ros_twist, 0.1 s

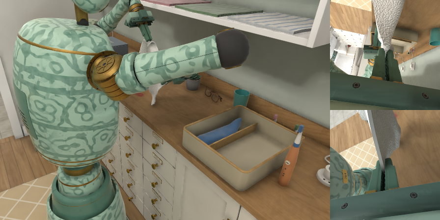R 379 -66 180, -7 73 -68, 98 -9 -20, 3. L 404 95 321, -1 -70 -71, 100 -1 0, 3. Base. Camera -200 -855 600, 52 70 -49, 81 -58 3

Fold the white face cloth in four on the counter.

right_twist: {linear: {x: 0.002, y: -0.070, z: 0.061}, angular: {x: -0.49, y: -0.15, z: 0.14}}
right_gripper: {position: 0.005}
left_twist: {linear: {x: -0.012, y: 0.006, z: -0.036}, angular: {x: 0.02, y: 0.03, z: 0.02}}
left_gripper: {position: 0.002}
cmd_vel: {linear: {x: 0.000, y: 0.000}, angular: {z: 0.00}}
